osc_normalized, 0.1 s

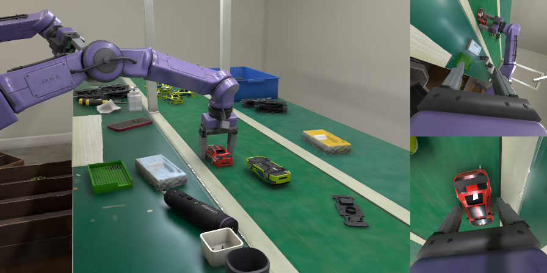R 614 -534 23, 15 15 -98, -70 71 0, 78. L 535 -116 274, -13 -83 -55, -8 -54 84, 64. Camera -355 -985 419, 85 43 -31, 45 -89 -1

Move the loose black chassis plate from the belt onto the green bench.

[-0.002, -0.009, 0.104, -0.009, 0.004, 0.007, -0.66, 0.000, 0.000, 0.000, 0.000, 0.000, 0.000, -0.36]
